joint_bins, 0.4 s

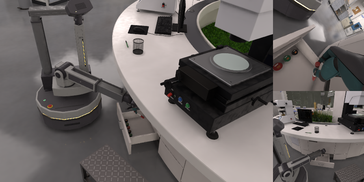R joints -50 82 226 34 -95 -137, 400 574 225, 6 26 -96, -100 -2 -7, 0, tips 15 35 122, 16 62 122, 7 32 70, -8 28 64, -17 31 56. Torso joints 23. Camera 1891 138 1632, -77 22 -60, 25 97 4

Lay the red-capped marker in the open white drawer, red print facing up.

124 115 152 136 135 119 0 128 128 128 128 128 128 128 128 128 128 128 128 128 128 128 128
